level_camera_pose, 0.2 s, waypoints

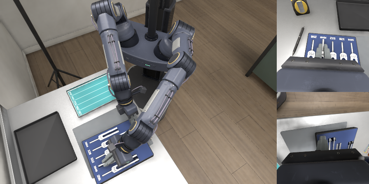R -27 807 363, 19 93 -31, 48 -36 -80, 0. L -129 803 175, -63 71 -32, -46 0 89, 6. Camera 1645, 0 84 54, 100 -1 0
R493702341519593469548464420000 L468701294437571468454500589006

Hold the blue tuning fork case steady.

R493703341519593470548464420001 L468702294437571468454500589000
